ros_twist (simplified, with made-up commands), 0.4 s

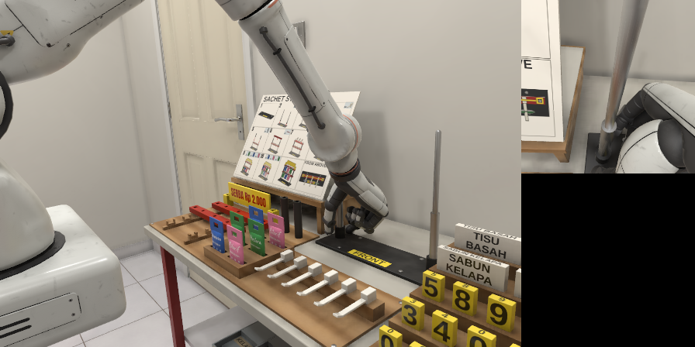R 748 76 28, -5 46 -89, 93 -30 -21, 20, tips 20 37 176, 23 95 178, 9 61 101, -14 58 87, -31 56 78. Base. Camera 89 -515 376, 57 79 -22, 80 -60 -7

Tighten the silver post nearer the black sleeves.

twist: {linear: {x: 0.003, y: 0.004, z: 0.091}, angular: {x: 0.00, y: 0.00, z: 0.22}}
gripper: {position: 0.021}
thumb: {thumb_x: 0.000, thumb_y: 0.000, thumb_z: 0.000}
index: {index_x: -0.004, index_y: -0.001, index_z: -0.001}
middle: {middle_x: 0.002, middle_y: -0.002, middle_z: 0.003}
ring: {ring_x: 0.000, ring_y: -0.001, ring_z: 0.006}
little: {little_x: -0.002, little_y: 0.000, little_z: 0.009}
cmd_vel: {linear: {x: 0.000, y: 0.000}, angular: {z: 0.000}}
